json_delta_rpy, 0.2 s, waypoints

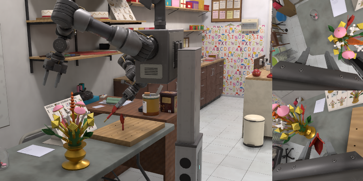R 342 -68 300, 58 40 -71, 24 -92 -32, 42. L 534 344 497, 29 17 -94, -57 -76 -31, 51. Base. Camera -448 1703 769, 35 -92 -19, -94 -35 -2

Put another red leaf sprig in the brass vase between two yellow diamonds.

{"right": {"position": {"x": -14.7, "y": 52.9, "z": 2.7}, "rotation": {"roll": 3.7, "pitch": -3.4, "yaw": -2.5}, "grip": 0.30}, "left": {"position": {"x": -0.5, "y": -1.3, "z": 1.0}, "rotation": {"roll": 0.0, "pitch": -0.1, "yaw": 0.0}}}
